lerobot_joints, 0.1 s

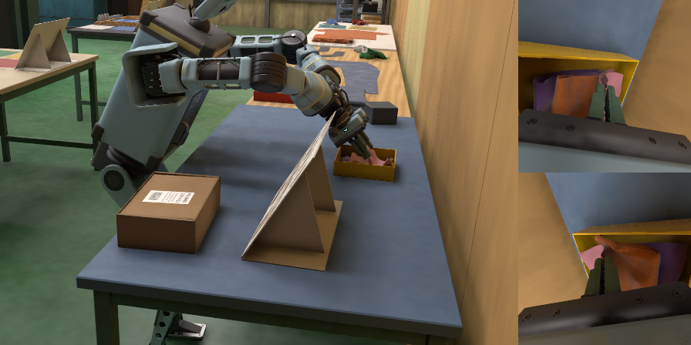R joints 125 13 -121 82 57 -55 1, 680 -75 68, 67 -3 -74, -74 3 -67, 3. L joints 124 7 -120 75 60 -51 -5, 686 23 65, 66 -4 -75, 75 -4 66, 4. Torso joints 417. Base. Camera 646 -1947 662, -15 93 -34, 98 18 3
{"right_j1.pos": 125.4, "right_j2.pos": 13.3, "right_j3.pos": -120.6, "right_j4.pos": 82.3, "right_j5.pos": 56.6, "right_j6.pos": -55.1, "right_j7.pos": 0.9, "right_grip.pos": 3, "left_j1.pos": 123.9, "left_j2.pos": 7.3, "left_j3.pos": -119.7, "left_j4.pos": 75.4, "left_j5.pos": 59.9, "left_j6.pos": -51.1, "left_j7.pos": -4.8, "left_grip.pos": 4, "t1.pos": 417.2, "forward.pos": 0.0, "left.pos": 0.0, "turn_left.pos": 0.0}

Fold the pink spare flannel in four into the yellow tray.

{"right_j1.pos": 125.3, "right_j2.pos": 13.7, "right_j3.pos": -120.0, "right_j4.pos": 83.6, "right_j5.pos": 59.5, "right_j6.pos": -56.5, "right_j7.pos": -0.2, "right_grip.pos": 0, "left_j1.pos": 123.9, "left_j2.pos": 8.1, "left_j3.pos": -118.9, "left_j4.pos": 77.2, "left_j5.pos": 62.7, "left_j6.pos": -52.3, "left_j7.pos": -6.2, "left_grip.pos": 3, "t1.pos": 417.2, "forward.pos": 0.0, "left.pos": 0.0, "turn_left.pos": 0.0}
